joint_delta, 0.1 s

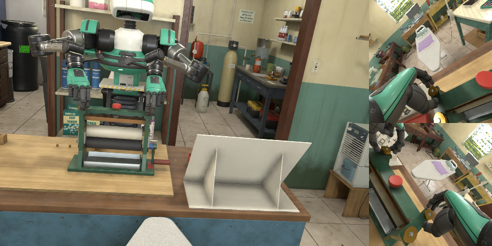R joints 81 38 -77 81 69 -62 20, 609 -129 276, 1 -2 -100, 91 41 0, 36, tips 15 21 124, 24 71 125, 6 72 125, -10 39 63, -21 38 57. L joints 71 31 -62 85 42 -82 51, 607 123 277, 0 -1 -100, -100 -9 0, 35, tips 15 -22 124, 24 -72 125, 6 -72 125, -10 -40 64, -22 -39 57. Torso joints 425. Base. Camera 1789 88 630, -94 14 -31, 11 99 12

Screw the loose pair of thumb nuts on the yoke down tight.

R480471555386696486100491t500505500i500495500m500497500r499501502l500501502 L515423488443406356724494t500497500i500503500m500505500r499500502l500500502 B500500500
